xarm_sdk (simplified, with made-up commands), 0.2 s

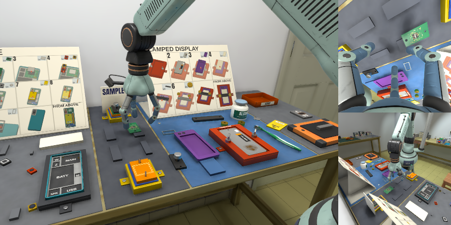R 501 -233 76, 1 0 -100, -26 -97 0, 71, tips 0 -56 146, 33 19 147, -32 18 147. Camera 210 358 393, 28 -87 -41, -95 -32 4
arm.set_servo_cartesian([500.8, -233.0, 76.5, -179.9, -0.6, -15.1])
arm.set_gripper_position(425)
arm.move_thumb(0.0, -56.1, 146.4)
arm.move_index(32.6, 18.6, 146.6)
arm.move_middle(-32.1, 18.5, 146.7)

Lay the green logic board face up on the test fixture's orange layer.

arm.set_servo_cartesian([513.1, -260.0, 72.0, -179.8, -0.6, -36.2])
arm.set_gripper_position(427)
arm.move_thumb(0.0, -56.1, 146.5)
arm.move_index(32.9, 18.6, 146.6)
arm.move_middle(-32.9, 18.5, 147.3)
